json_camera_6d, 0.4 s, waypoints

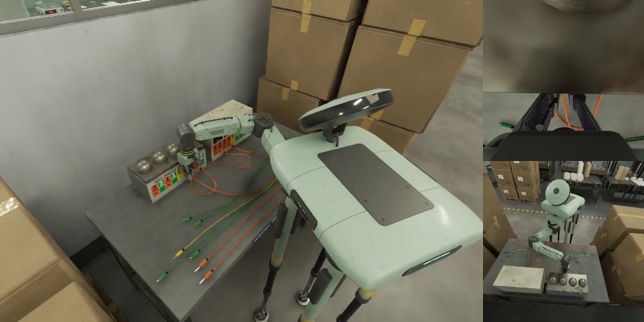R -254 64 1256, -7 72 69, 63 -50 59, 13. Base. Camera 952, 3 -75 -67
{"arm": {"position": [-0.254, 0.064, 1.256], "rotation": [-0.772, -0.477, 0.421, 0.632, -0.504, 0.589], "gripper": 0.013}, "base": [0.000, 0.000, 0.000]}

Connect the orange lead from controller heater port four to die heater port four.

{"arm": {"position": [-0.254, 0.064, 1.255], "rotation": [-0.771, -0.478, 0.421, 0.633, -0.504, 0.588], "gripper": 0.024}, "base": [0.000, 0.000, 0.000]}
